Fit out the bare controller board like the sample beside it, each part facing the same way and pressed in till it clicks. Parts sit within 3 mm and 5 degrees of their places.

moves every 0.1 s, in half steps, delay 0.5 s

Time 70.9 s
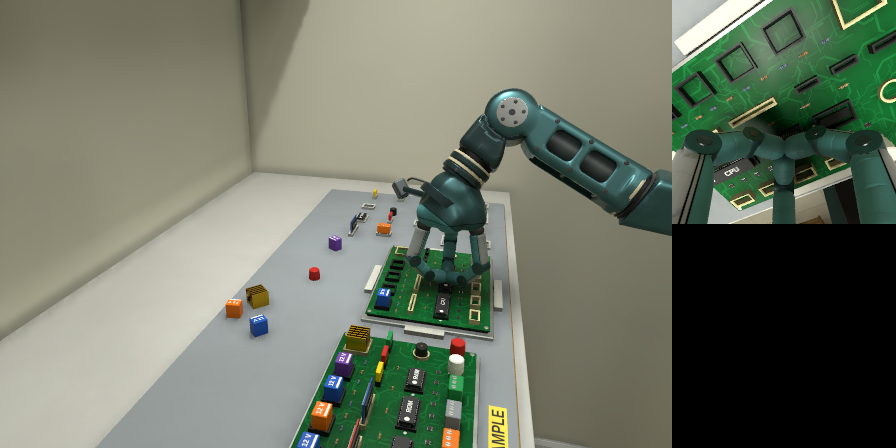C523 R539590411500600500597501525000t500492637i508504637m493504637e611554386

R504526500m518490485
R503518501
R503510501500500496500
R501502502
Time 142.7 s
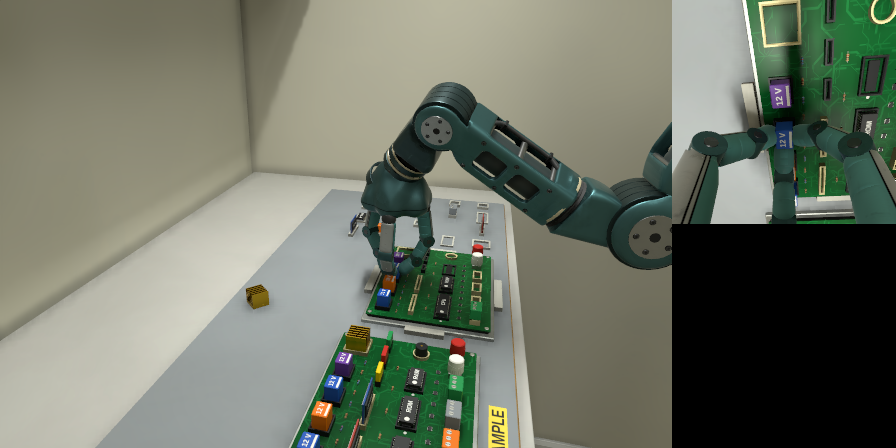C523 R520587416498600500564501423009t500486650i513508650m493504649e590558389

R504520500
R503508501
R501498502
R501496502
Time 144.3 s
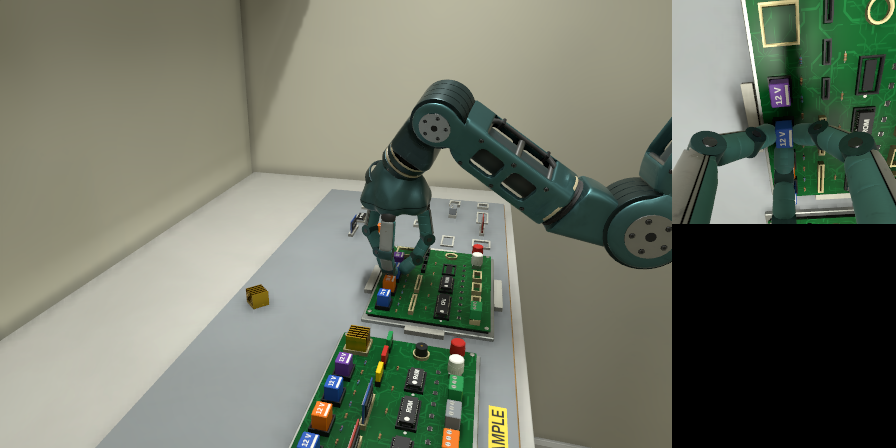C523 R520586416500600500564500423013t500483651i515509651m491505650e589558389

R500474504
R501482506t500501500
R502492503i499499500
hold
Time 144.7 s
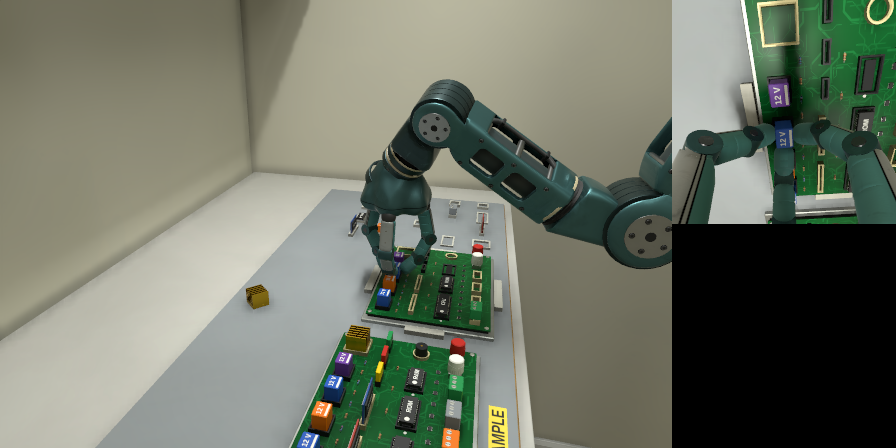C523 R520585416500600500564500423014t500483650i516509651m491505649e589558389

hold
hold
R501500502t500496502i503502502m497501504
R502500503m498501504
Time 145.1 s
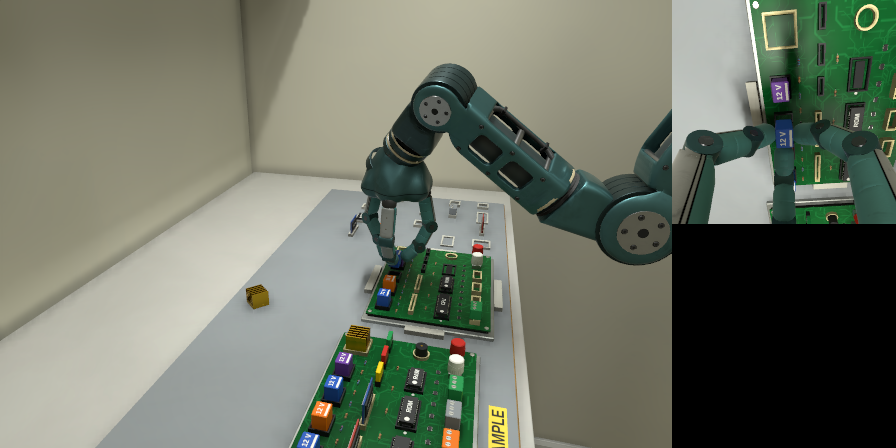C523 R521581417500600500564500423014t500483651i516509651m491505649e587557389

R502500503m500500502
Rm504498500
Rm505497500
hold
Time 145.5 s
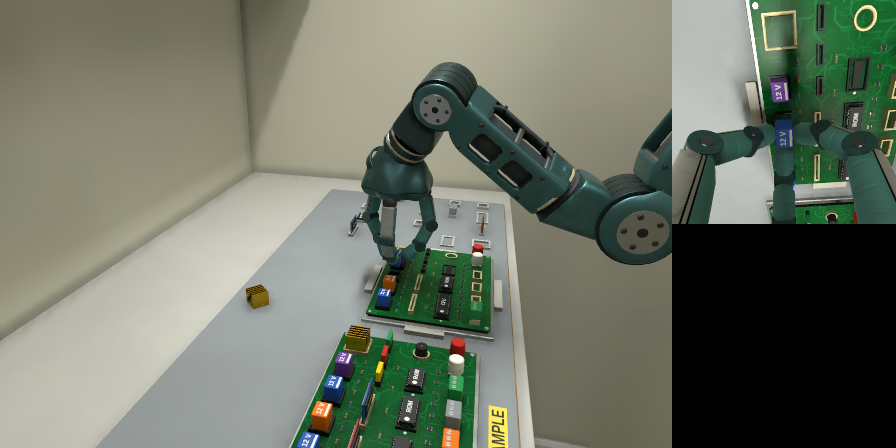C523 R521581417500600500564500423015t500482651i516509651m490506650e587557390

R500504500m504497500
R500506500t500505498i494496497m505497496
R500508500t500514494i483490491m515491489
R500508500t500505500i496498500m501499500
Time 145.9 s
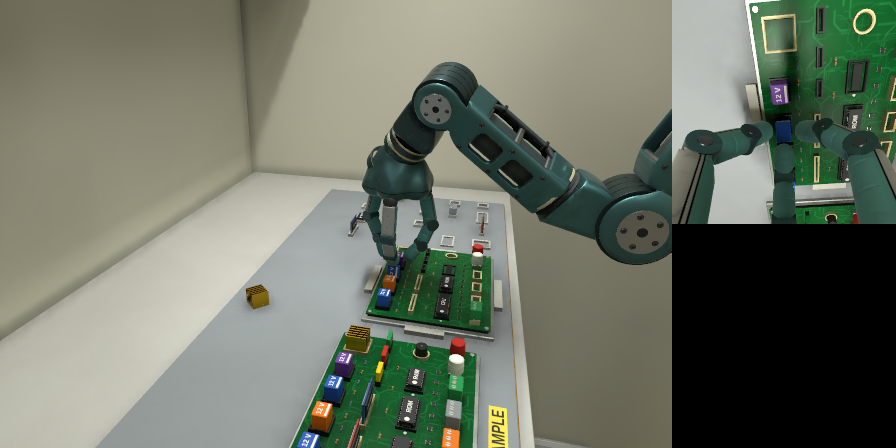C523 R521581417500600500564500423018t500479653i518511653m491505652e587557390

R502514499i500500502
R503522498t500500503i501500503m497502504
R503524498t500503501i498499501
R505530497t500505500i496498500
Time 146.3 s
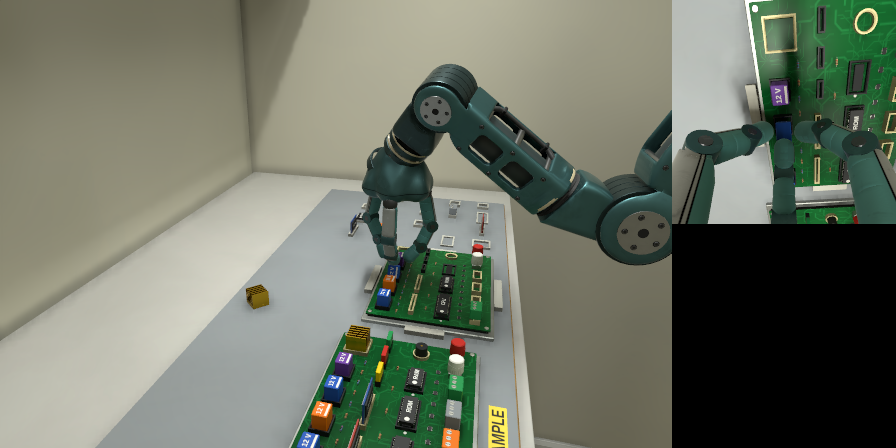C523 R521582417500600500564500423005t500484651i513507650m498501649e587557390

R505532497t500501499i495497499
R507538496t500504498i495497498m496502503
Rt500507497i492495495m499500501
hold
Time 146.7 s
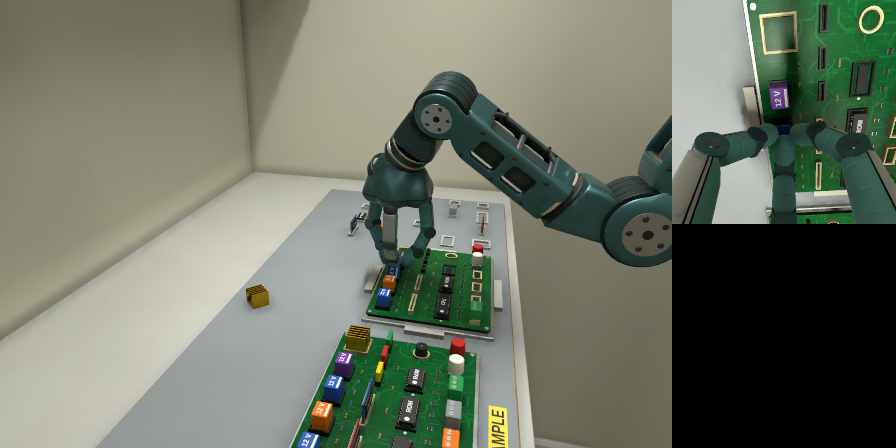C523 R521584417499600500564500423005t500485653i513508653m502499648e589558389

R504522495
R502508496
R500494496
R499482498
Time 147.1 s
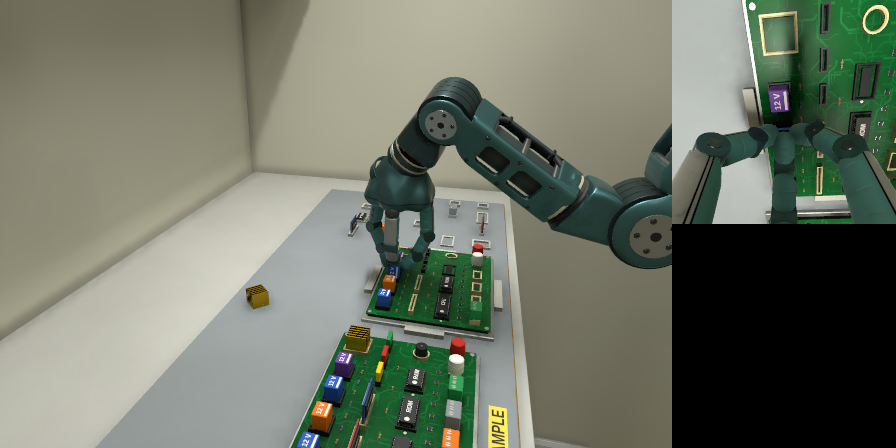C523 R521585417498600501564502423006t500486652i512507653m505497646e590558389

R499484498
R500490500
Rt500503499i498499500m492504505
Rt500506499i496498500
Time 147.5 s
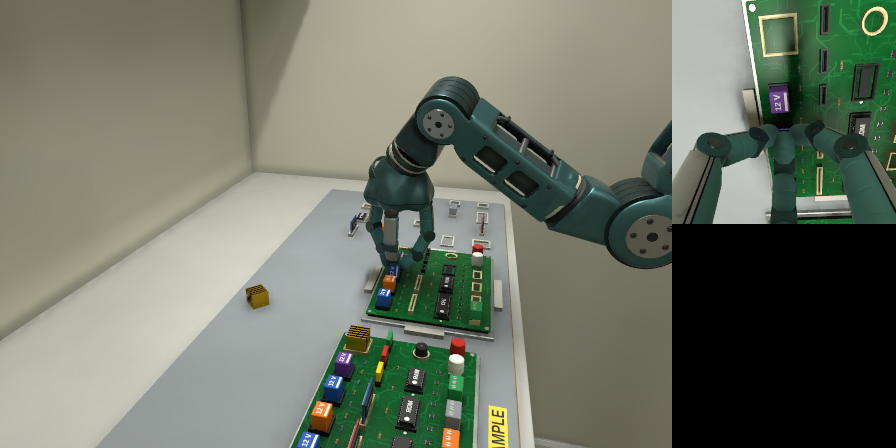C523 R521585417500600500564500423005t500486653i512507652m504498647e589558389

Rt500506500
Rt500507499i494497499
Rt500508499i493496499
R502508499t500508498i493496498
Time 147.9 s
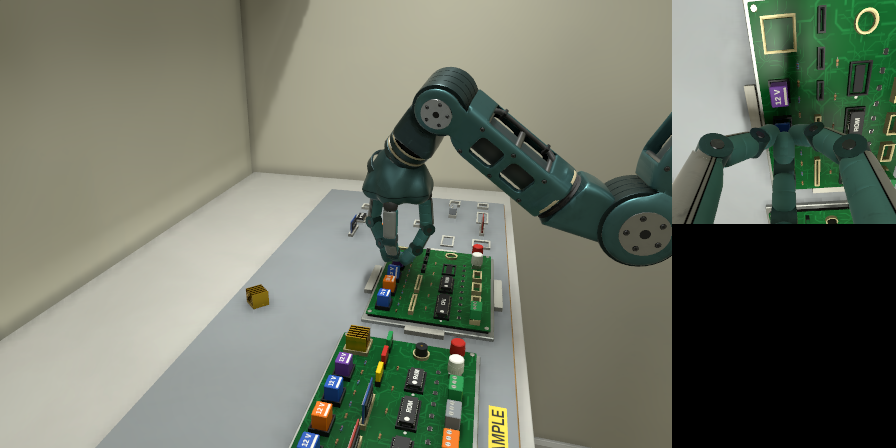C523 R521583417500600500564500423005t500487653i512507653m504498647e588557389

R502518499t500508496i493496496m499500501
R502526499t500509495i492495495
R503528498500500500500t500511494i489493493m505497498
R505534497t500511495
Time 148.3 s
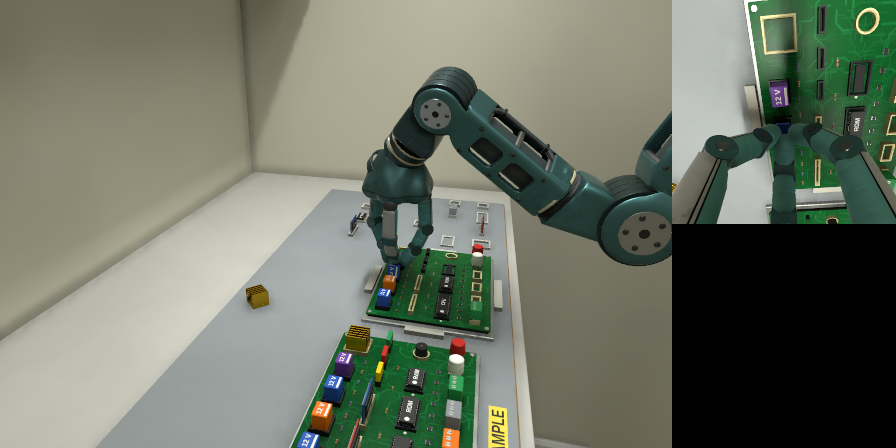C523 R521583417500600500564500423001t500488655i511506654m501500649e588557390

R505542497
R505544497m503498499
hold
R502534496
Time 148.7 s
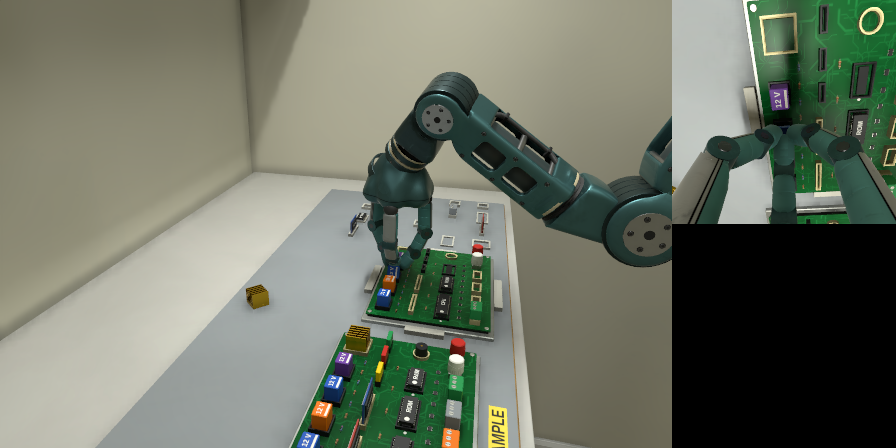C523 R521584417499600500564501423000t500489654i510506654m501500649e589558389

R501522497
R499508498
R497494499
R497490499
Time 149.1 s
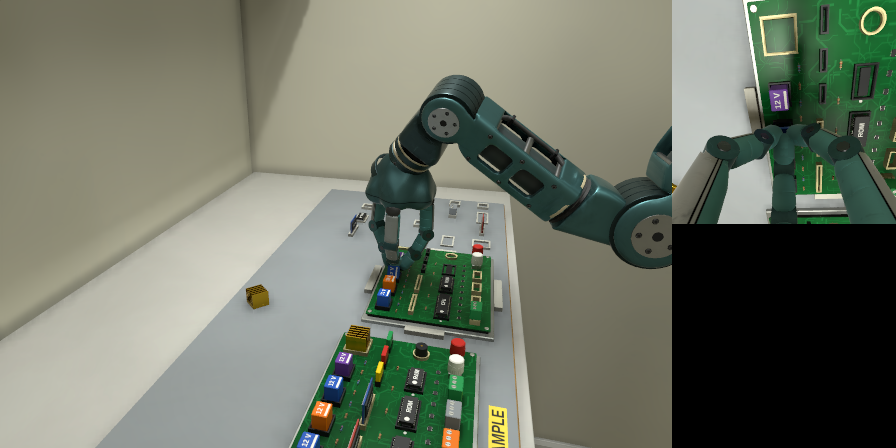C523 R521584417497600501564503423000t500489654i510506654m501499649e590558389

R500492500
Rt500513494i488493493m504498497
Ri486492493m505497497
Rt500514493i485492492m506497496
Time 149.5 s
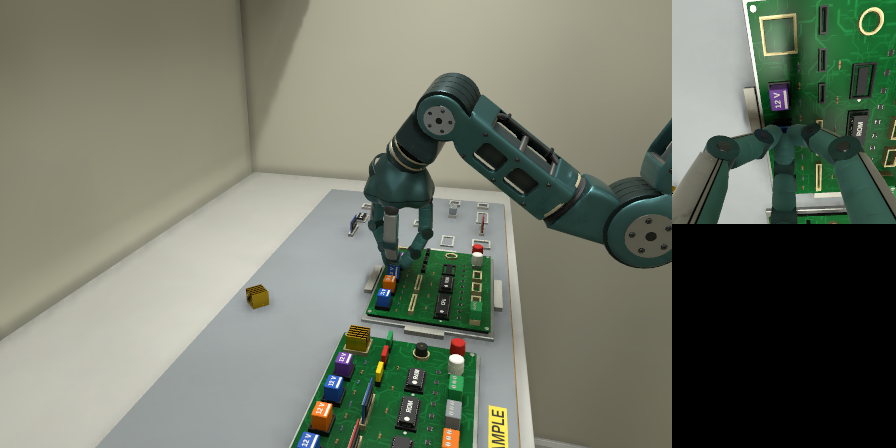C523 R521584417499600500564501423000t500489654i510506654m501499650e589558389

Rt500515493i484491491m507496496
R498500501t500516492i484490490m508495495
R500492500t500517492i483490489m509495494
R499486498502500499500t500510495i490494494m502499498
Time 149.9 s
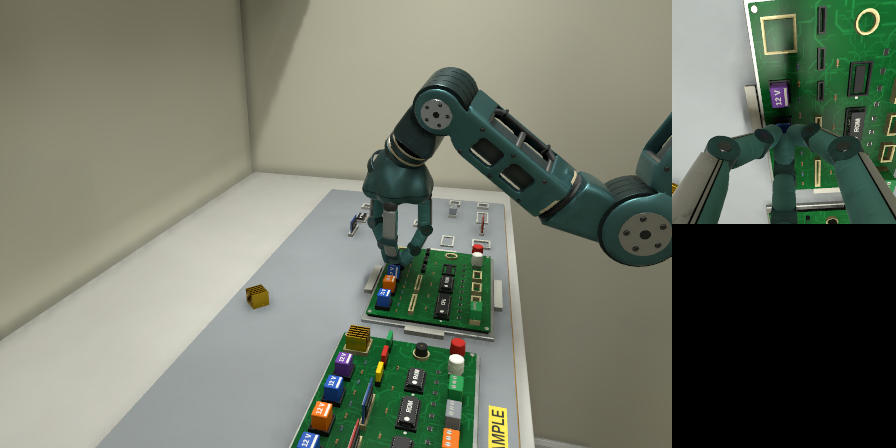C523 R521583417500600500564500423000t500489654i510506654m501500650e588557389

R499484494511498496500t500507496i493496496m499501500
R497486490524496493500i494496496
R495490487530494492500t500507496m499501500
R494496485532494490500
R495502484532494490500t500506497
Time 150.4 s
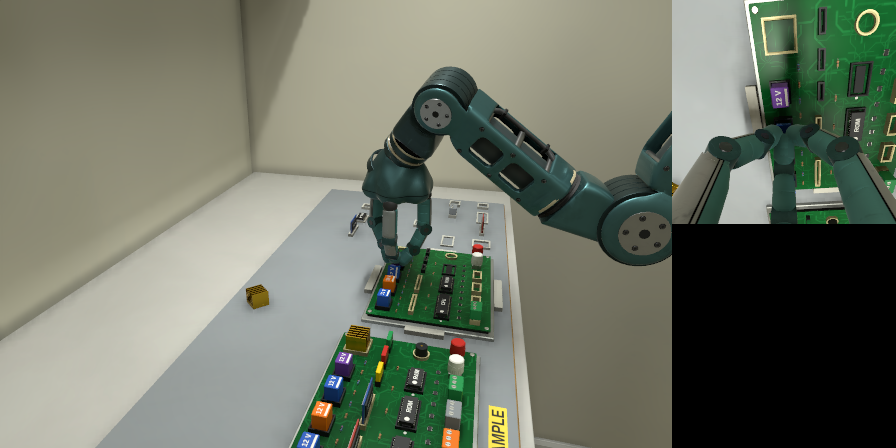C523 R521582417500600500564500423000t500490655i510505654m501500650e587557390

R496506486532494490500i494497497m499501501
R497510488532492490500
R497514488529494490500
R497510490519496493500m498501501
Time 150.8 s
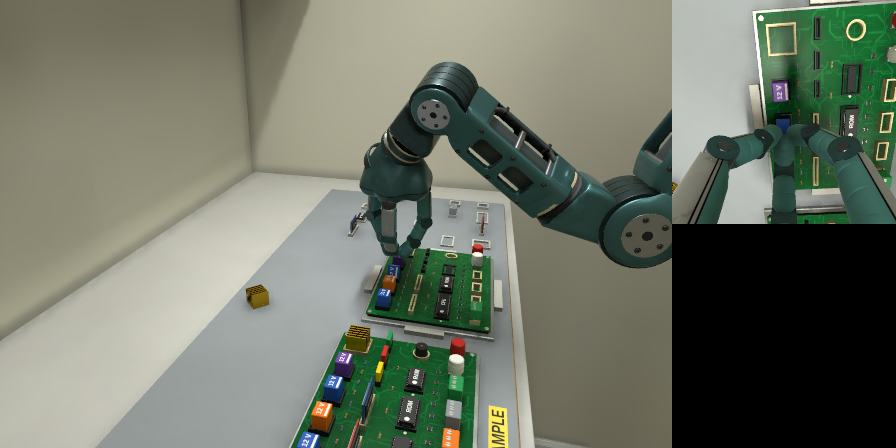C523 R520579416505599516566509426000t500489654i510506654m500500649e586557385

Rt500505497
Ri495497497
R501502502500500500500
hold
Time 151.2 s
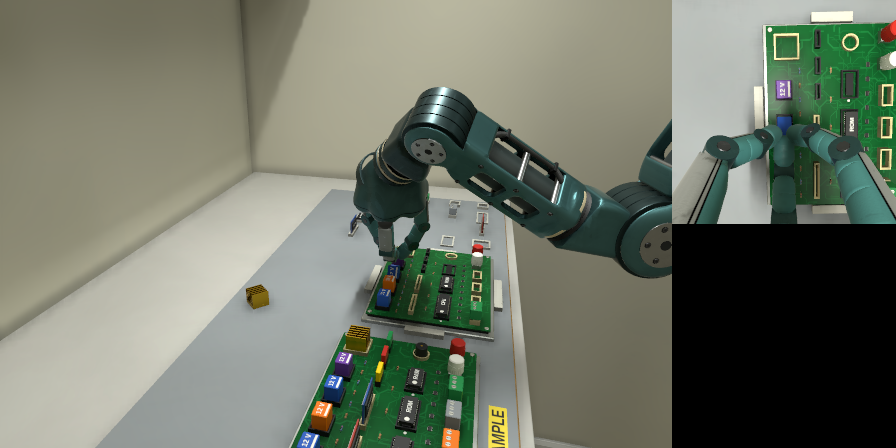C523 R520580414510592538571520432000t500489654i510506654m499500649e587557380

Rt500496499i507504500m499501497
Rt500492499i506504500m506497494
Rm507496494
Rt500492500i505503500m507496494
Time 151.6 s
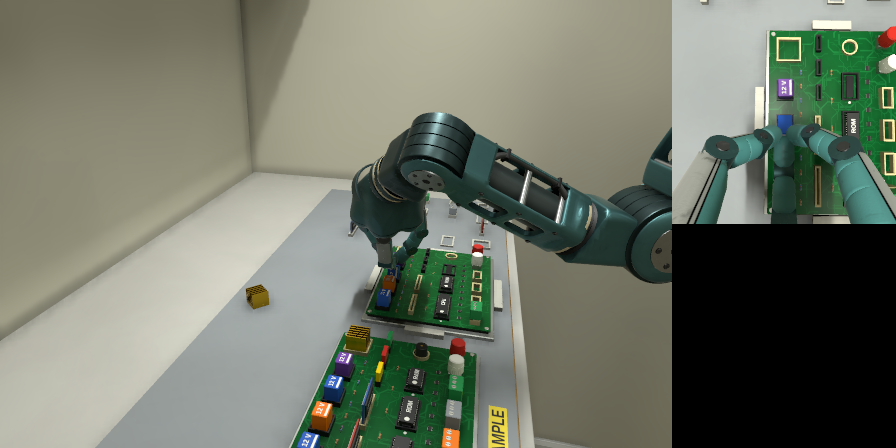C523 R519581413512589543572522434000t500489654i510506654m499500649e587557379

Ri505503499m507496493
Ri503502499m505497494
Rm505497494
Rm504498495
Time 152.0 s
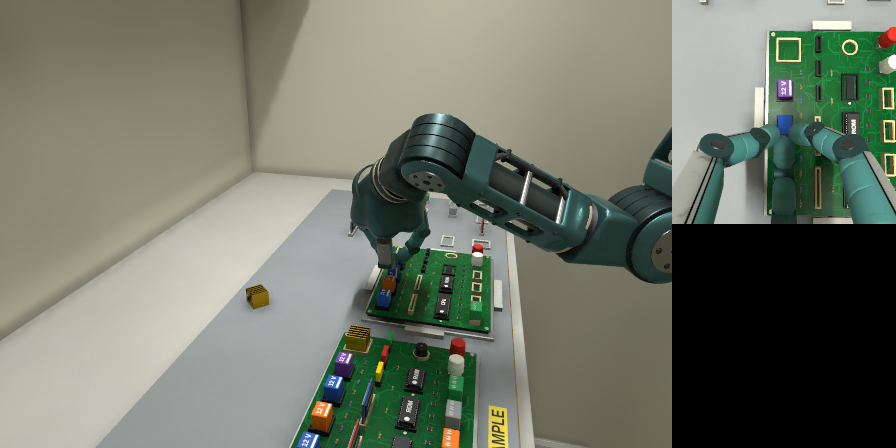C523 R519581413512589543572522434007t500484653i515509653m501499645e587557379

Rm503498495
Rt500501500m503499496
Rm502499496
Rm502499496
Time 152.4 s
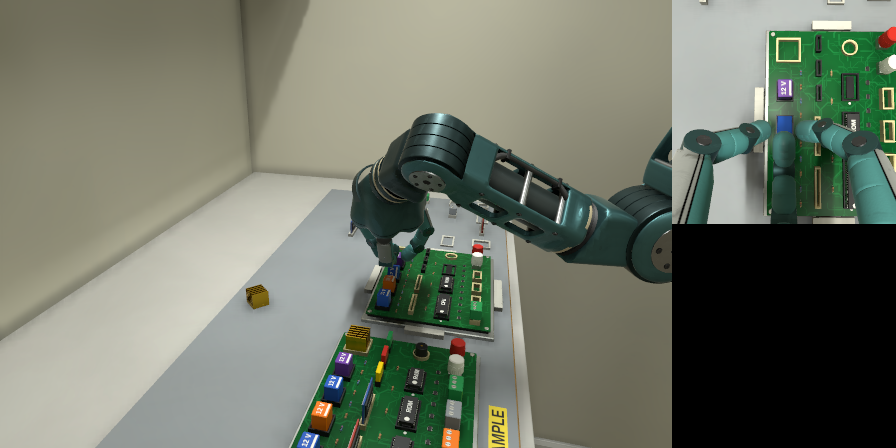C523 R519581413512589543572522434020t500477653i519511653m509495639e587557379

Ri499500500
Rm501499497
R500514500m501499497
R500532500m501499497
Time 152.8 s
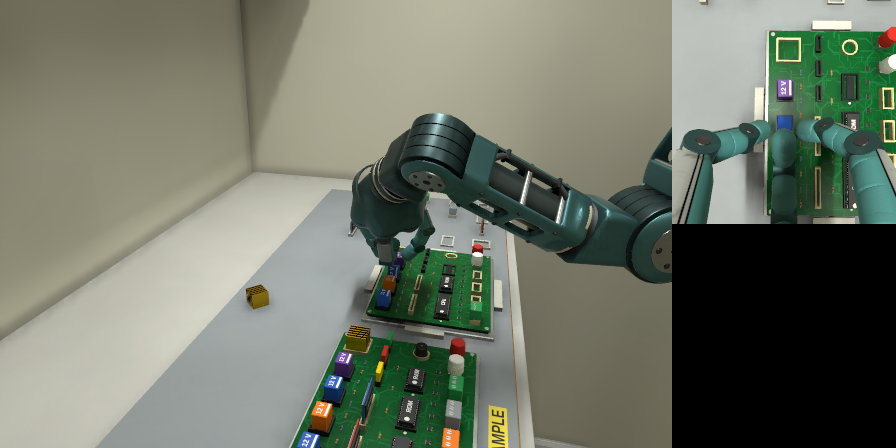C523 R519581413512589543572522434024t500478653i519511653m514492631e587557379

R503536501m501499497
R500526500m501500497
R500514500m501500497
Rt500501499m501500497
Rt500502498m501500497
Rt500503498m500500497
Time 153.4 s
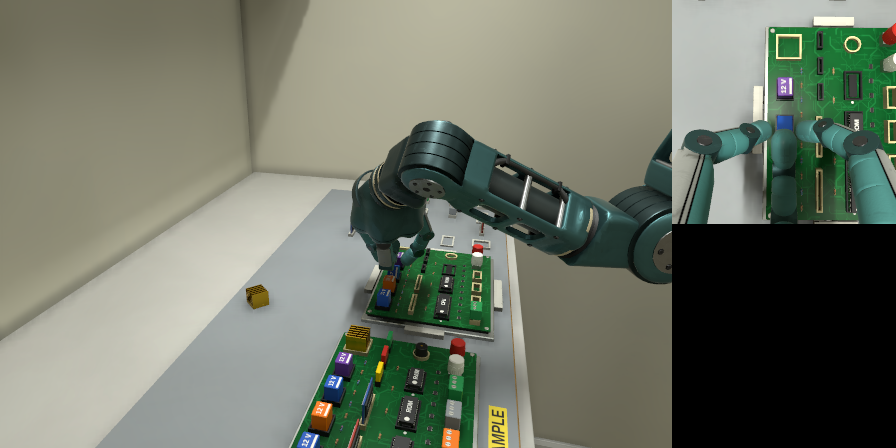C523 R519585413512589543572522434024t500478653i519511653m515491627e588558379

Rt500510498i496498501m500500497
Rt500512497i492495497m500500497
Rt500513495i491495496m501500496
Rt500513494i491495495m501500496
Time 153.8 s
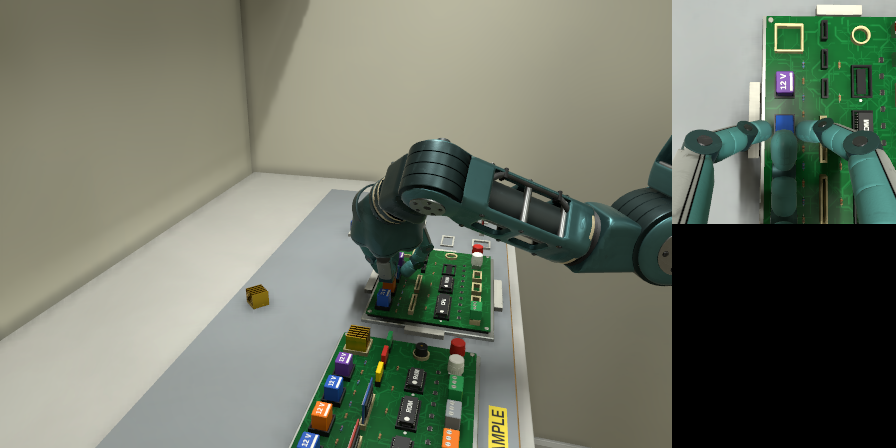C523 R519588413512589543572522434024t500480652i519511653m516491622e589558379

Rm501500496
R502500499
Rt500511495i491494495
hold
hold
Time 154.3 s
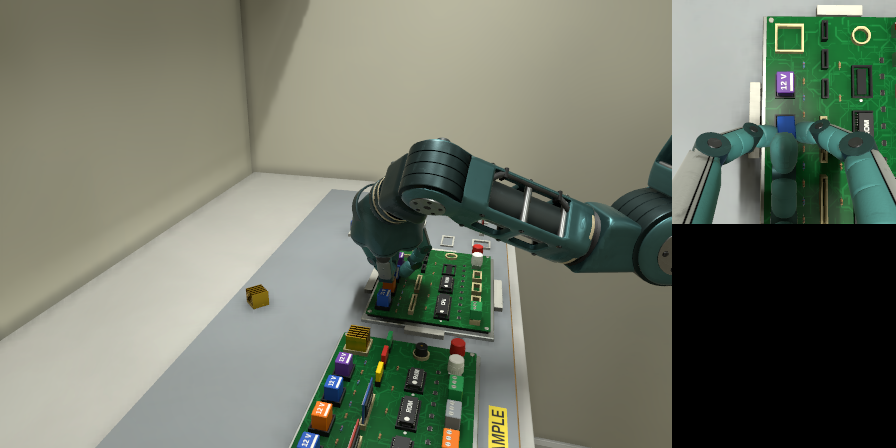C523 R519588413512589543572522434017t500487650i516509652m517490618e589558379

hold
R502496499
R502492499
R502488499
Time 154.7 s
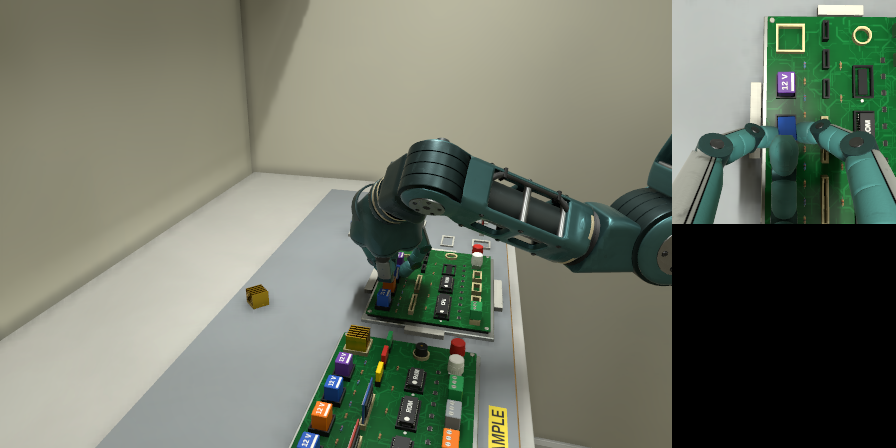C523 R519588413512589543572522434017t500488651i516509652m517490615e589558379

R503486501498500501500
R501486502490500503500
R502488503480502505500
R500490507469502507500
R501492509461502509500
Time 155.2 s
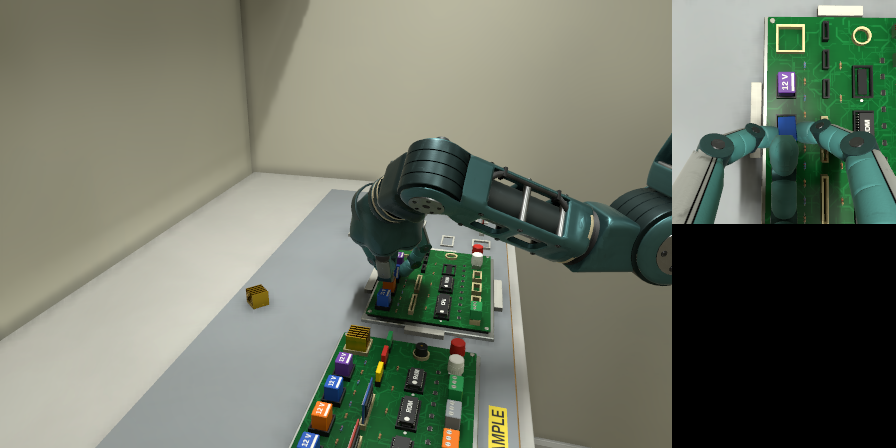C523 R519587413512589543572522434017t500489650i517510653m517490615e588558379

R502492511453502512500
R503494512447502513500
R501494513445502514500
R501498513445502514500
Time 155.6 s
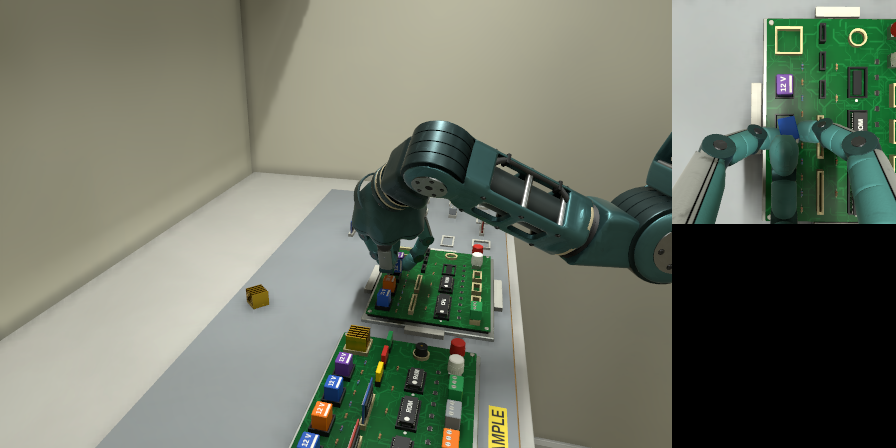C523 R520585413510593535571518432017t500491650i518510653m517490615e588558382

R501500513445502514500
R503500512444502512500
R503500512447502513500
R502502511452502513500
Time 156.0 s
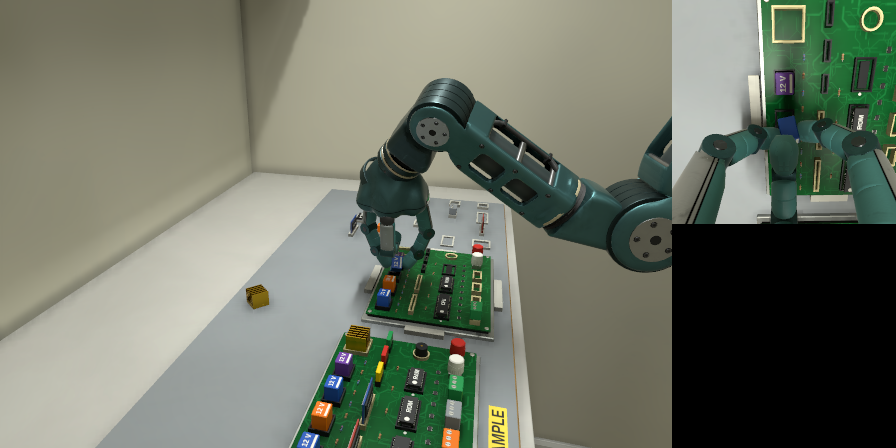C523 R520583415502600502569500428017t500491650i518510653m517490615e587557390

R502504508459502510500
R501502506470502508500
R500500504484502505500
hold
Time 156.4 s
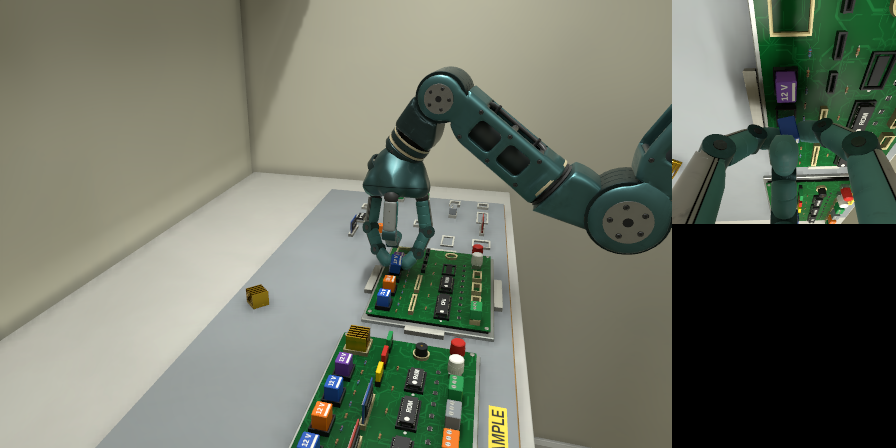C523 R520583416492593464569479431017t500491650i518510653m517490615e589556399

R499500498498500501500
hold
hold
R498504501497502490500
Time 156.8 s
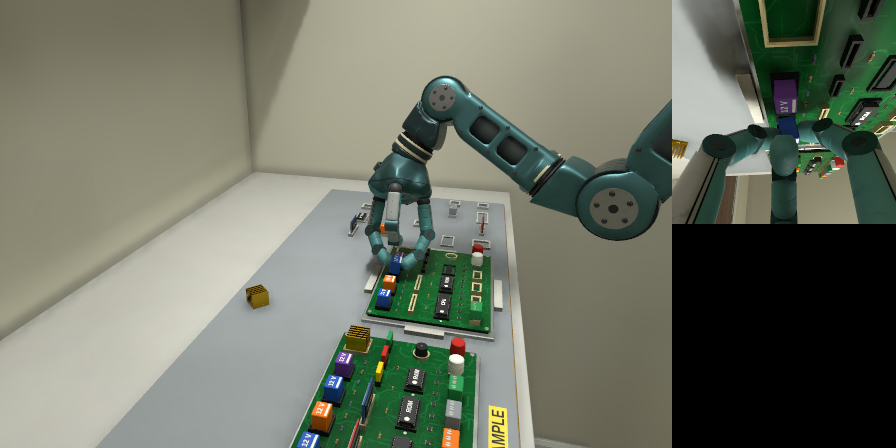C523 R520583417485580442570467437017t500491650i518510653m517490615e590555404

R496506500490506483500
R494506501487508478500
R496506500488508479500
R498502501492504486500
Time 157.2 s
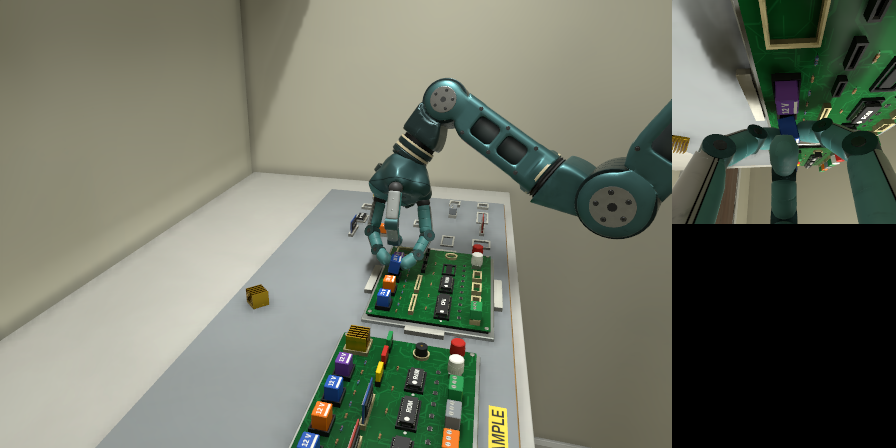C523 R520583417485579441570466437017t500491650i518510653m517490615e590555404

R500500500497502495500
hold
hold
R498502501
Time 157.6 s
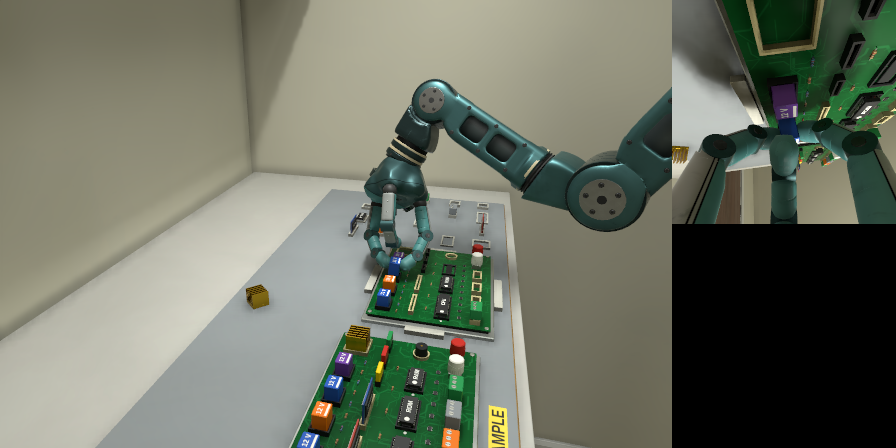C523 R519584417492576436563454438017t500491650i518510653m517490615e585552407

R499504503498502501500
R499504503
hold
R500502500
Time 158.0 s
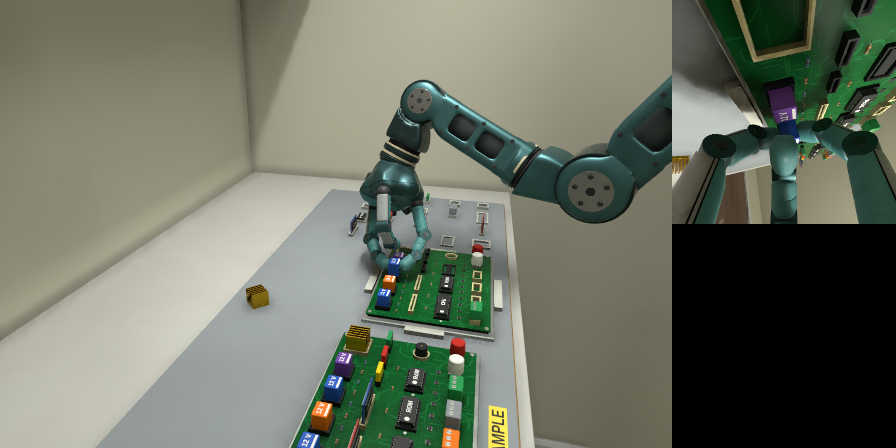C523 R519584417493575434560450438017t500491650i518510653m517490615e585552407

R501504497
hold
R500504500
hold
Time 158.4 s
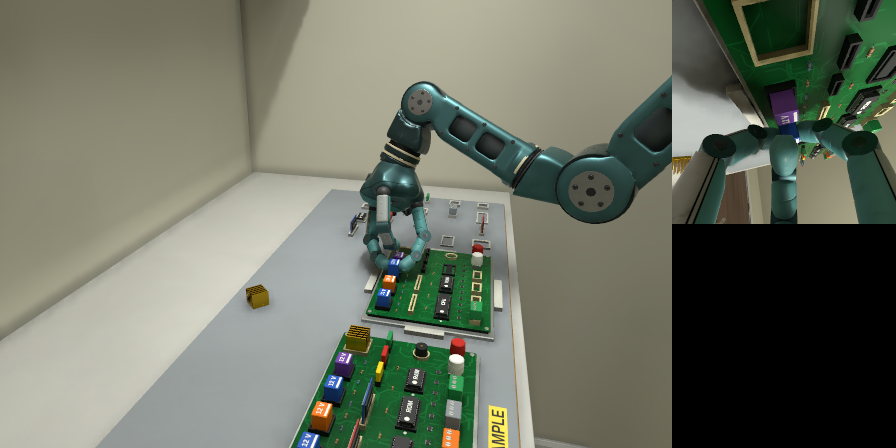C523 R519585418493574433560450438017t500491650i518510653m517490615e585552408

R501502502
hold
hold
R500500500t500504498i494497498
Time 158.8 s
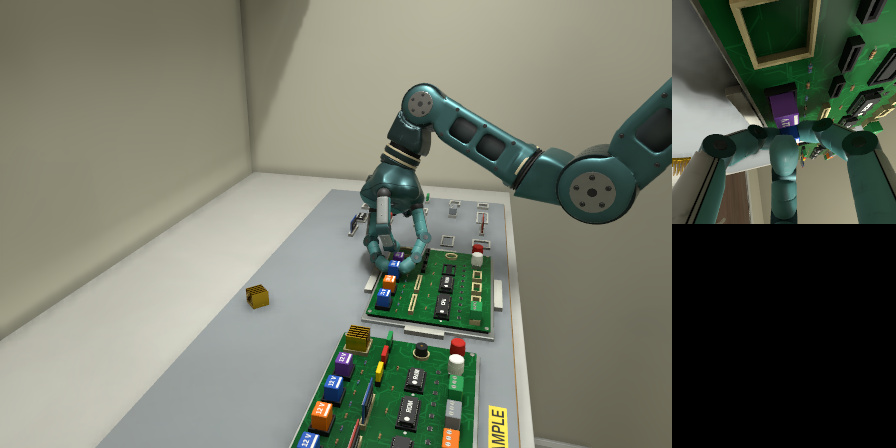C523 R519586417493574433560450438017t500491650i518511653m517490615e585552407

Rt500499500i499500500
Ri501500500m499500500
Rt500498500i501501500m498501501
Rt500498499i502501499
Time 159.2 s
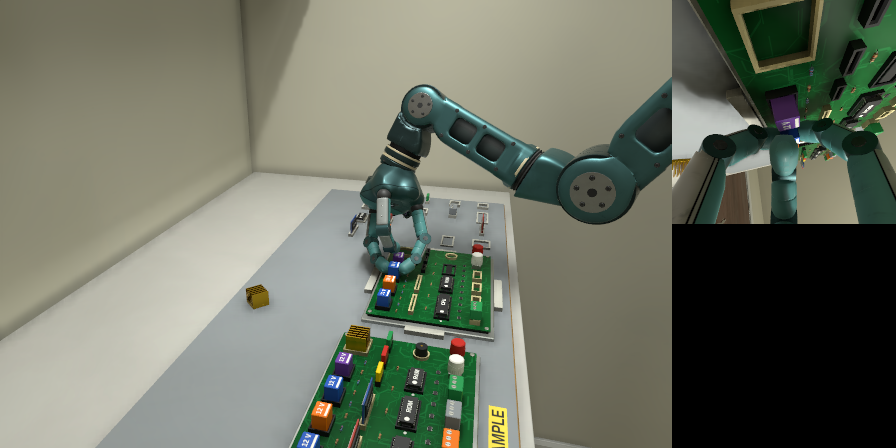C523 R519586417493574433560450438017t500491650i518511653m517490615e585552407

Rt500497499i502501499m496502504
Rt500488500i507504499m481511522
Rt500488502i506503500m475515527
Rt500491503i503502500m473515526
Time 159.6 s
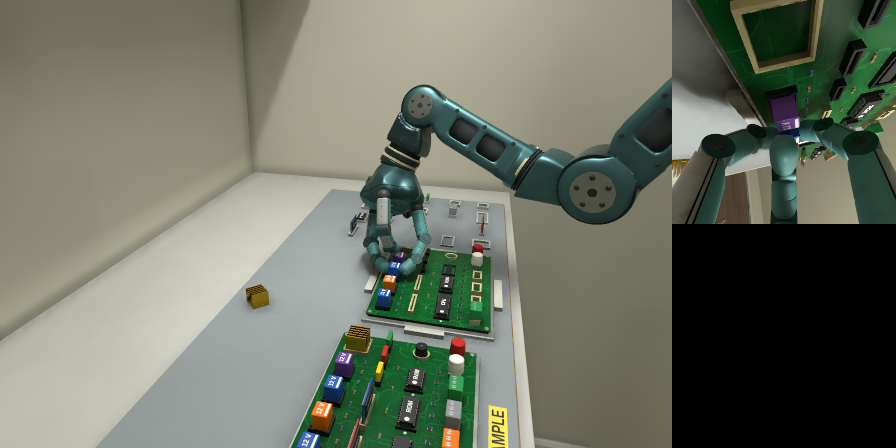C523 R519586417493574433560450438019t500489650i520511653m517490615e585552407

Rt500498502i499499500m478513518
Rt500500501i497498500m486508511
Ri496498500m493504506
Ri496498500m497502503
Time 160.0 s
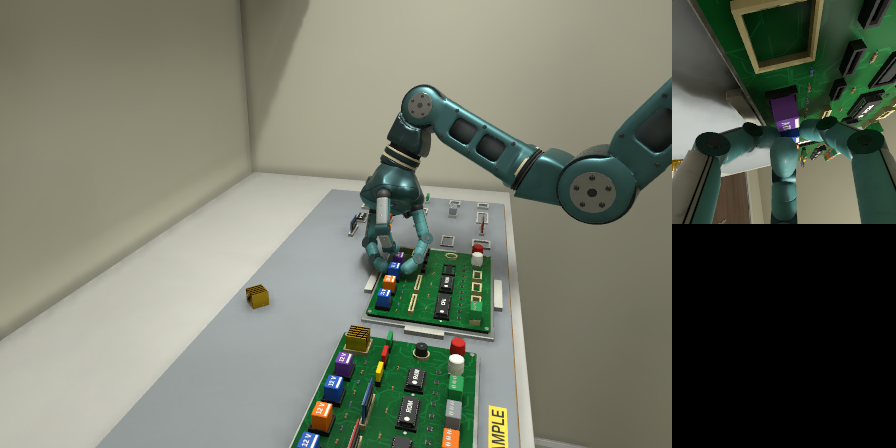C523 R519586418493574433560450438020t500482650i524514652m508496627e585552407

Rt500498500
hold
Rt500498501
Rt500498501
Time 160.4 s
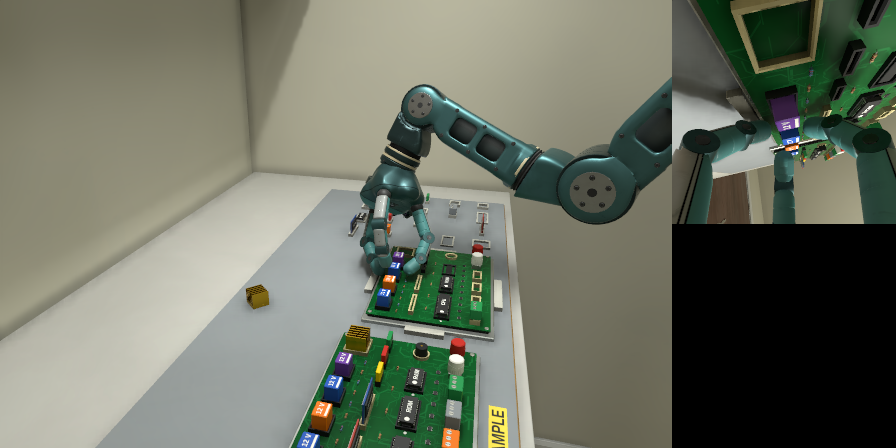C523 R519586417493574433560450438030t500478652i524514652m482510651e585552407

Rt500500501
R500498500
R500492500
R500488500
R500484500
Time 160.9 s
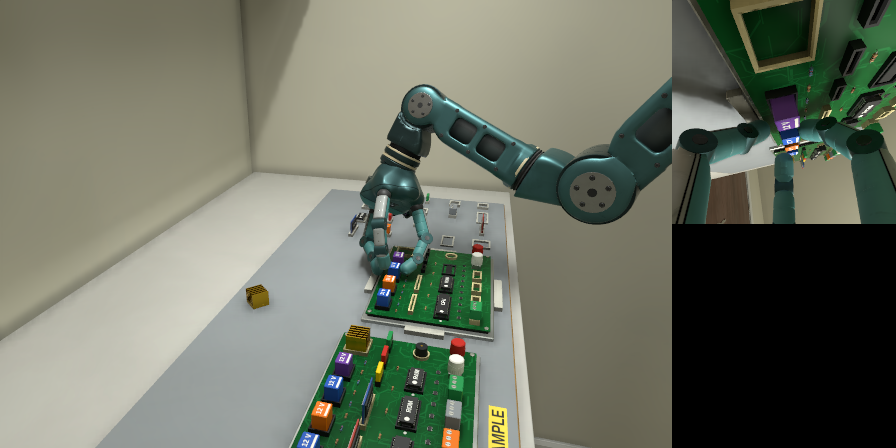C523 R519586418493574433560450438031t500476653i521512652m480512653e585552407

R500484500506502499500
R499484498514506496500
R501490495524512493500
R502494496532516490500
R502496496532514490500
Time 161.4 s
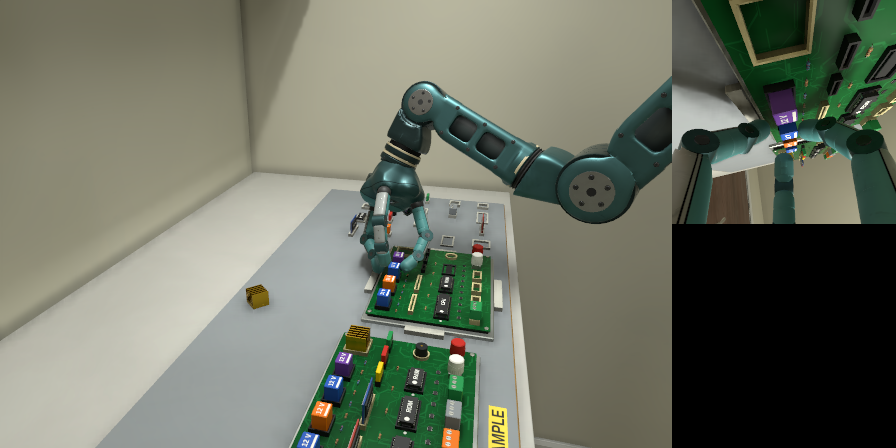C523 R519584417493574433560450438031t500476653i521512652m480512653e585552408

R501496497525512492500
R501498497521510492500
R501500497519510493500
R501500497520508495500
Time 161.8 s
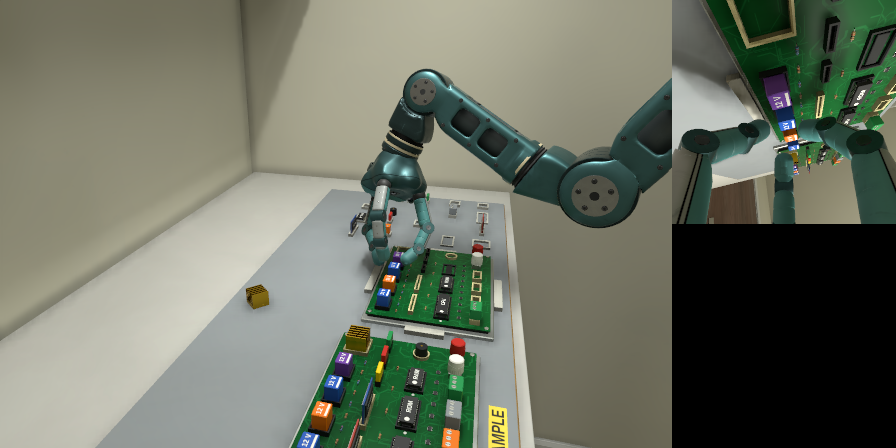C523 R519582417492582443554456428031t500476653i521512652m480512653e585552405

R501500497520508495500
R501498497520510495500
R501498497519510493500
R501498497524510493500
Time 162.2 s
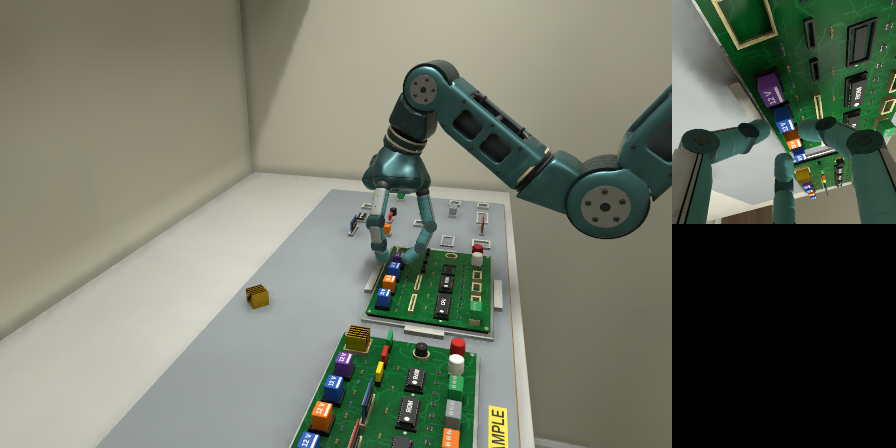C523 R519582417492592461544468416031t500476653i521512652m480512653e584554399

R501498497530514492500
R500498496532516490500
R501496497529514490500
R501496497521508492500
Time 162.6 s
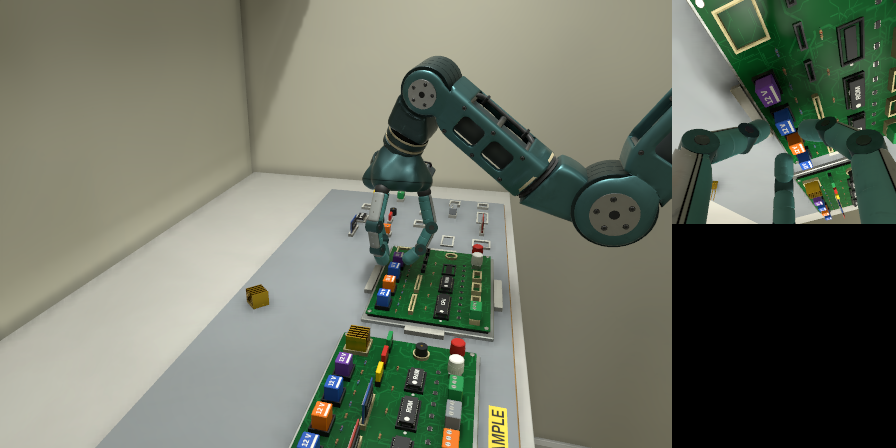C523 R520582417494597475537479410031t500476653i521512652m480512653e584554395

R500498500510504497500
hold
hold
hold
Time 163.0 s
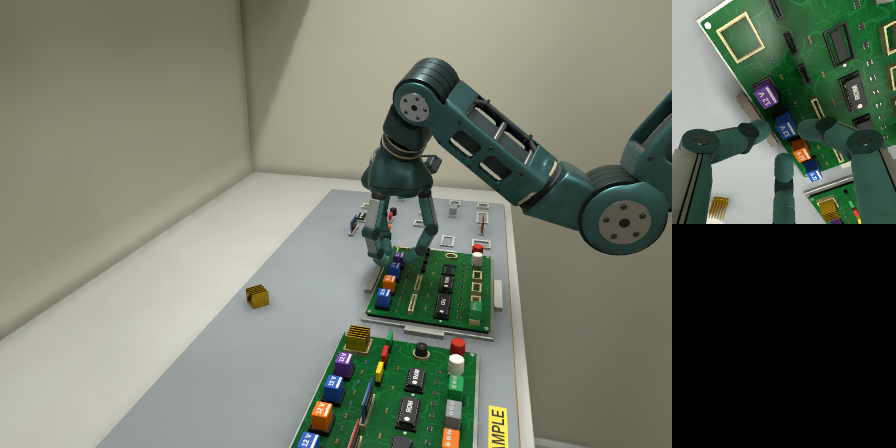C523 R520581417499600496527496404031t500476653i521512652m480512653e582554390

R500512500t500502499i498499499m502499499
R500524500t500508497i492495496m509495496
R501526502t500502499i498499499m502499499
R501518502t500506498i492496497m508495497
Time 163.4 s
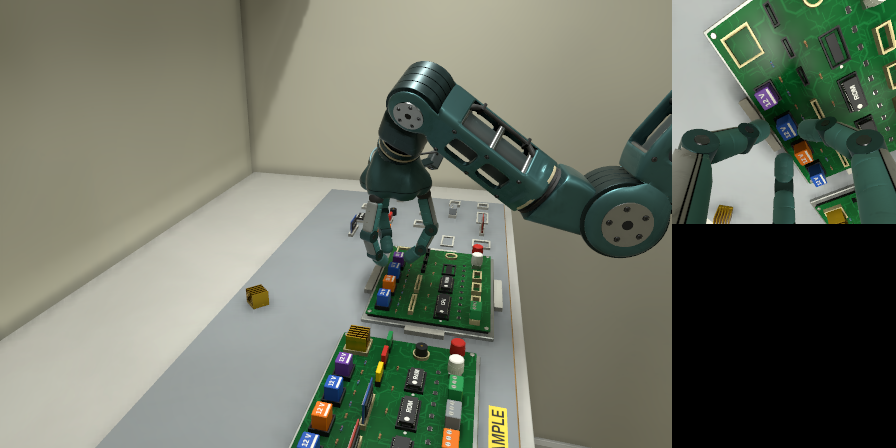C523 R520581418500600500526500403031t500476653i521512652m480512653e581554389

Rt500497501i503501502m497502502
R502504499t500502499i497498499m503498499
Rt500497502i503502502m496502502
hold
